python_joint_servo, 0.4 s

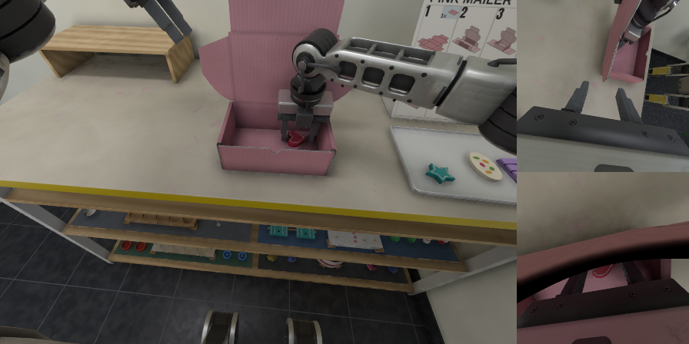R joints 86 17 -90 75 -100 84 -121, 538 -56 18, 14 0 -99, 0 -100 0, 58. L joints 104 15 -86 10 121 -108 -82, 598 209 224, -5 -57 -82, -100 -3 9, 50. Torso joints 351. Base. Head 5 50. Camera 117 7 370, 64 6 -77, 9 -100 0
right.servo_j([1.507, 0.294, -1.573, 1.308, -1.746, 1.462, -2.120])
right.gripper.move(0.058)
left.servo_j([1.811, 0.267, -1.495, 0.176, 2.106, -1.885, -1.423])
left.gripper.move(0.050)
torso.move(0.351)
base.move(0.000, 0.000, 0.000)
head.move(0.088, 0.872)

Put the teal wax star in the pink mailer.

right.servo_j([1.540, 0.293, -1.555, 1.307, -1.722, 1.497, -2.125])
head.move(0.090, 0.870)
